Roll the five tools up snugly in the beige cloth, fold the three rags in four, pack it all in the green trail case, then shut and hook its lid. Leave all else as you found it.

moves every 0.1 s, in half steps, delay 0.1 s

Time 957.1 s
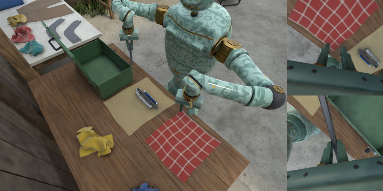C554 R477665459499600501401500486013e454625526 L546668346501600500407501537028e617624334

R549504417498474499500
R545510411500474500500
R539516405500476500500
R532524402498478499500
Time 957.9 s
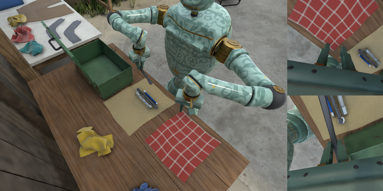C554 R493672421500600501412501452013e455625482 L546668346501600500407501537028e617624334

R510548449497484501500
R508562457498490499500
R507576463498492499500
R505584473497494501500
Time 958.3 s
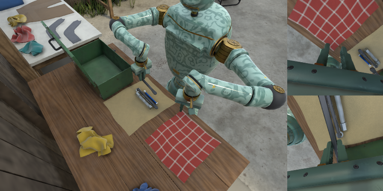C554 R495683409500600501419501442013e458630472 L546668346501600500407501537028e617624334

R503582481497496501500
R502570487498496499500
R501554494
R501530498
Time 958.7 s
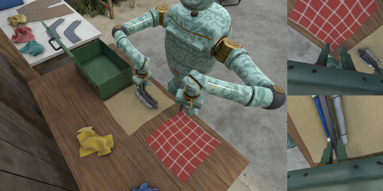C554 R496700405500600501421500439013e461640468 L546668346501600500407501537028e617624334

hold
hold
hold
R500502500
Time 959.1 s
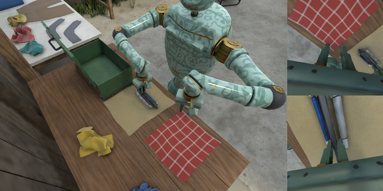C554 R496704404500600500421500439013e461642468 L546668346501600500407501537028e617624334

R500506500
R500508500e502514501
R501510503
R501510503
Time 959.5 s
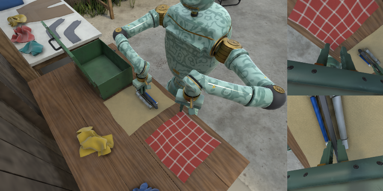C554 R495706404500600500421500439013e461644468 L546668346501600500407501537028e617624334

R502510501
R502510501
R502510501
R500510500
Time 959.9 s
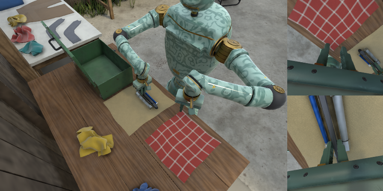C554 R496708404500600500421500439013e461646468 L546668346501600500407501537028e617624334

R500510500
R501508503
R501506503
hold
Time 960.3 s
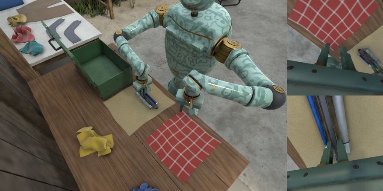C554 R496711404500600500421500439013e462647468 L546668346501600500407501537028e617624334

hold
hold
R502500501500500500510
R502500501500500500509
hold
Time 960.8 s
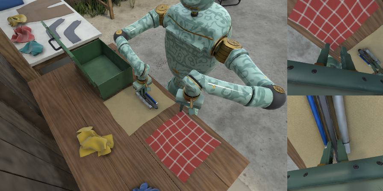C554 R496711404500600500421500439014e462648469 L546668346501600500407501537028e617624334

hold
hold
hold
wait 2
R506476483499498502540
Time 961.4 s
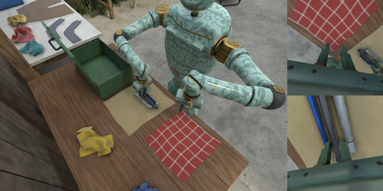C554 R496711404500600500421500439022e462648469 L546668346501600500407501537028e617624334

R514456467499498502540
R517468466502498501540
R515494474502500501535
R509510487500500500500
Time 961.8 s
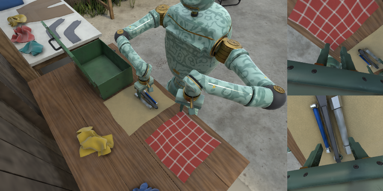C554 R498705399500600501422500438081e464644463 L546668346501600500407501537028e617624334

R505516494
R503522499
R502528501
R500526500
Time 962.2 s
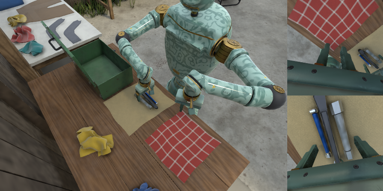C554 R499709397500600500422500438092e466646461 L546668346501600500407501537028e617624334

R500518500
hold
hold
hold
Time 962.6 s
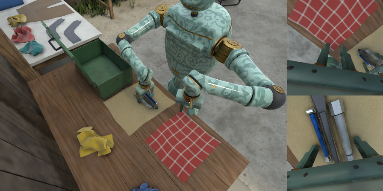C554 R499713397500600500422500438092e466648461 L546668346501600500407501537028e617624334

R502500501500500500497
hold
R503500504500500500497
hold
R501498503500500500497
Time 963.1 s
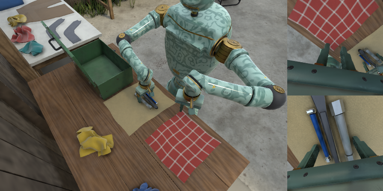C554 R500713397500600500422500438087e466648461 L546668346501600500407501537028e617624334

R504498502
R504498502499500502497
hold
R502500501500500500497
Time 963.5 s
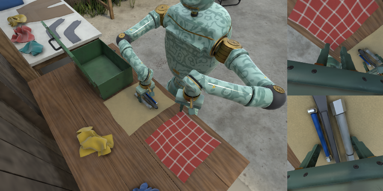C554 R500713398499600500422500438081e466648461 L546668346501600500407501537028e617624334

hold
R502500501500500500497
hold
R499498502500500500497
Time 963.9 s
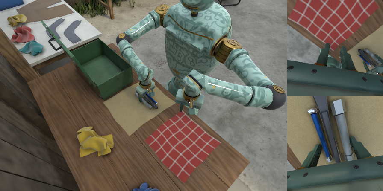C554 R500713398499600500422500438075e466648461 L546668346501600500407501537028e617624334

hold
R500498500500500500497
R502500501
R502500501500500500497
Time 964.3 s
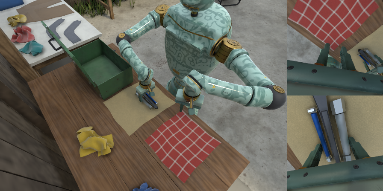C554 R500713398499600500422500438069e466648461 L546668346501600500407501537028e617624334

hold
R500498500500500500497
hold
R502498501500500500497
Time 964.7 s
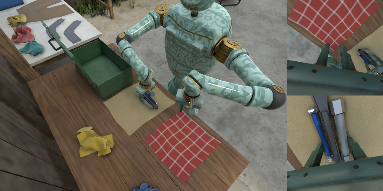C554 R500713398499600500422500438063e466648461 L546668346501600500407501537028e617624334

R501500503
R499500502500500500497
hold
hold
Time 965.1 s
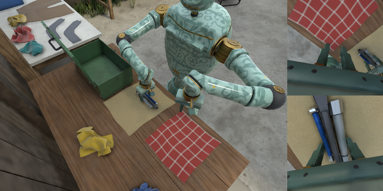C554 R500713398499600500422500438057e466648461 L546668346501600500407501537028e617624334

R502498501
hold
hold
R500500500500500500497
hold
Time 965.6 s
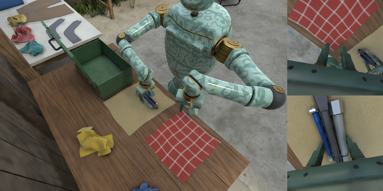C554 R500713398499600500422500438056e466648461 L546668346501600500407501537028e617624334

hold
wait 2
R502498501500500500509
hold
hold
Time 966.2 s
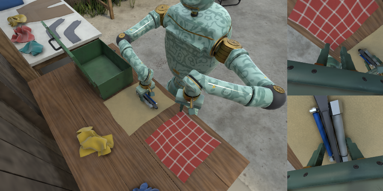C554 R500713398499600500422500438063e466648461 L546668346501600500407501537028e617624334

hold
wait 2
R500490500 L500500509500510500522
R499482502 L499500515500520500500
R499472502 L496500521500528500500
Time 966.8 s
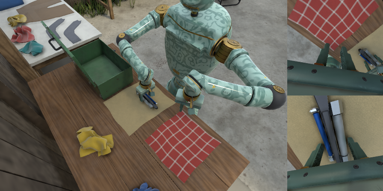C554 R500712398499600501422500438063e466648461 L546668347501600500408501539042e617624334

R500468500 L495502527500534500500
R500468500 L494506529500538500500
R502472501500500500488 L494508529502538501500
R502478501 L494508529502538501500
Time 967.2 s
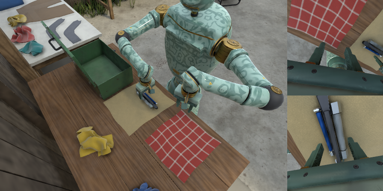C554 R500706398499600500422500438063e466644461 L545669352501600500420501560050e614625334

R501484503 L494508529500536500500
R500488504 L494510530500536500500
R500490509 L492512529500538500500
R503490515 L494514530502538501500
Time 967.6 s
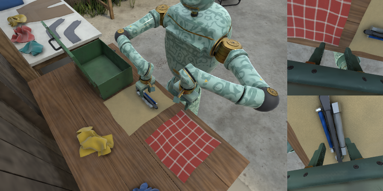C554 R500703398499600500422500438051e465642462 L544671358501600500440501580050e611626333

R503492520 L494516530502536501500
R503494524 L491516531500538500500
R503494529e487506520 L491518531500538500500
R504494531 L491518531500536500500
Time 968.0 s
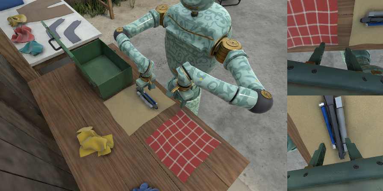C554 R501701402499600500422500438051e463641464 L542674364501600500465500594050e607629333

R505494534 L491520531502536501500
R506494537 L491520531502538501500
R506496537 L491520531500538500500
R506496537 L491520531500538500500
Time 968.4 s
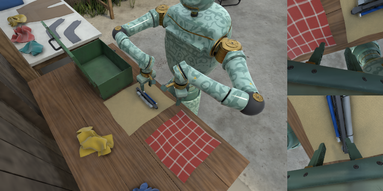C554 R501700409499600500422499438051e460641469 L540679371500600500492500600050e601633333

R504496536499500497500 L491522531500536500500
R505496534 L490524533502536501500
R506498532500498500500 L488524532501538503500
R505500530 L490526533499538502500e471536508
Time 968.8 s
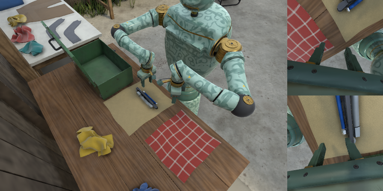C554 R502699417500600499422500438051e458642475 L538684377501600500520500598050e595637333

R504500527 L490530533500538500500
R505504525 L487536534500536500500
R506508523 L488540532500536500500
R504514522 L487544534500538500500
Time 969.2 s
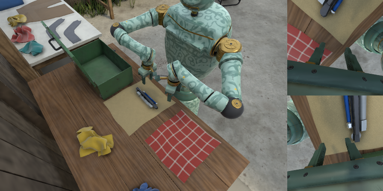C554 R503699422500600499422499437051e456642478 L535690384500600500546500589050e588645336

R505518521 L487546534500536500500
R503520520 L488544532502534501500
R503518517 L490540529502530501500
R503516513 L493532523500524500500
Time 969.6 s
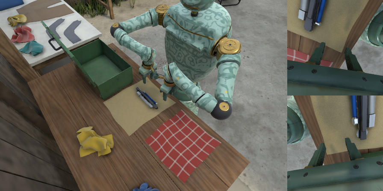C554 R504703427500600499422499437051e456644481 L532700391500600500568500573050e582654339

R503512508 L494524517500518500500e488532514
R502506505 L495512511499510502500
L498504504
hold
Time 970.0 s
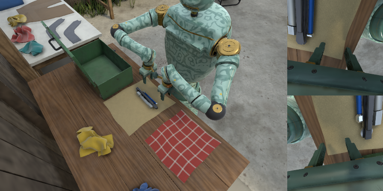C554 R504706429500600499422500437051e455646483 L531706395500600500578500563050e579661342

hold
R502504501 L500504500
R502512501 L500510500
R502518501 L501516498
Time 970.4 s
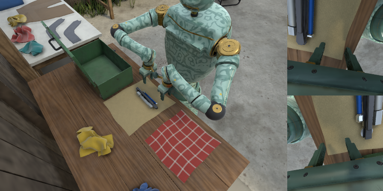C554 R505706429500600499422500437051e455646483 L530706395500600500578500563050e580661342

R502522501500502500500 L499520497501500498500
R502522501 L499522497
R502522501 L500522500
R502518501 L500516500
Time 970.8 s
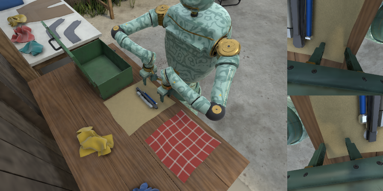C554 R505711429500600500422500438051e456649483 L530710395501600500578499563050e581664343

R502512501 L500510500
L498504499
L500502500
hold
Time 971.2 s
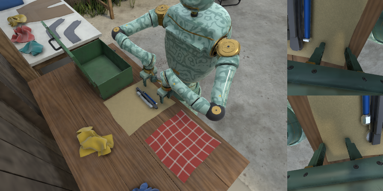C554 R505714429500600500422500438051e456651483 L530713394501600500578499563050e582666344

hold
R501500503
R501502503 L502500501
R500504500 L502502501
R500504500 L500504500
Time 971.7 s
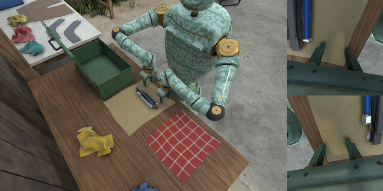C554 R505714429500600500422500438051e456651483 L530713394501600500578500563050e582666344

R502504501 L500506500
R502504501 L500506500
R500506500503500499494 L500506500500500500493
R498506499 L498506499
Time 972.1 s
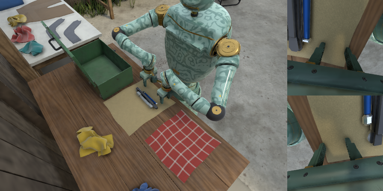C554 R505715429500600500422500438050e456651483 L530714394500600500578500563050e582667344

R495504497500500500490 L496504498500500500490
R493504496 L496504496500500500494
R494504495500500500492 L496504496500500500490
R494504495 L494504495
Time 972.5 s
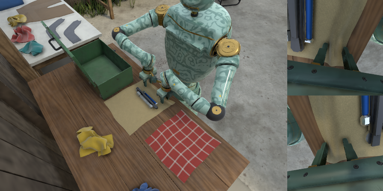C554 R504715428500600500422500438031e456651483 L529714394500600500578500563030e582667344

R494504495500500500495 L494504495500500500495
R493504496 L494504495
R493504496499500502493 L494504495500500500494
R493504496 L494504495
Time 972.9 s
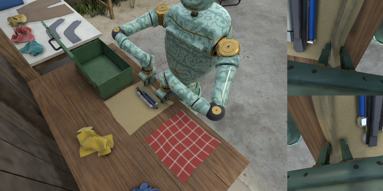C554 R503715428501600500422501438019e456651483 L528714393500600500578500563019e582667344

R494504495500500500494 L495504493500500500494
R492504494 L495504493
R494504495500500500493 L495504493498500499493
R492504494500500500493 L490504493498500499493
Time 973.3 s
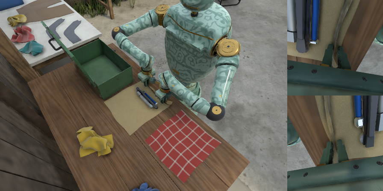C554 R502715426501600500422500437004e456651483 L527714392500600501578500563004e582667344

R492504494500500500495 L490504493
R493504496
L497506496500500500495
R498506499 L499504497
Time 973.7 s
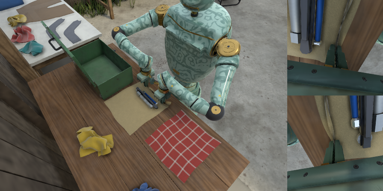C554 R501715426501600500422501437002e456650483 L526714391500600500578500563002e581666344

hold
hold
R496494498503500499500 L501494498501500498500
R495484497504500496500 L501482498503500495500
R494474495506500492500 L499472497507500490500
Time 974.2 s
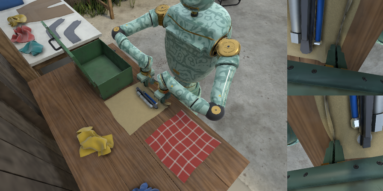C554 R501714425501600501422501437002e456650482 L526714391501600501578499563002e581666344

R492468494507500490500 L497468496511500488500
R487468491512500486500 L490470493513498484500
R484474487515500483500 L486474488514498480500
R482478486516500481500 L481480484517500480500
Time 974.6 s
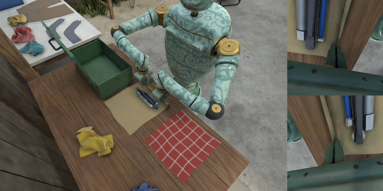C554 R499708424509599507422511438002e456646482 L525707390510599508577488562002e578660343

R482482486517500480500 L481486484516500481500
R482488486517500480500 L481490484516500481500
R480494486515500479500 L482494486514500480500
R482496486515500479500 L482496486514500480500
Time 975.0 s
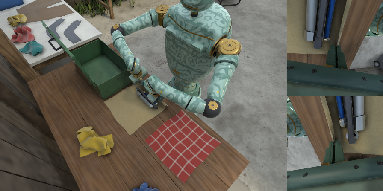C554 R495705421523595519426530440002e457644478 L521704387524595520574468560002e572656344

R482496486516500481500 L484498487516500481500
R484498487516500481500 L487498487516500481500
R484502487516500481500 L487500487514500480500
R485504490515500483500 L488504489514500482500
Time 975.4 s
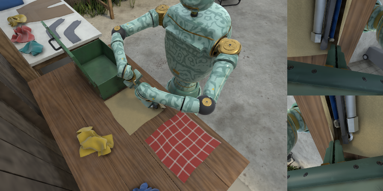C554 R491704418538587530432549445002e459644472 L517704384538587531568451555002e566654346

R488506492513500484500 L489506490513500484500
R492506494511500488500 L493504492509500487500
R493506496509500491500 L494504495506500492500
R496502498504500496500 L496502498504500496500
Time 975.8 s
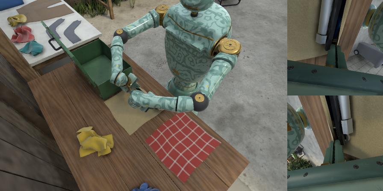C554 R488705415548579539439562451002e463644465 L514705382548578539561438549002e559653350

L501500498501500498500
hold
hold
R498498499501500498500 L498498499501500498500
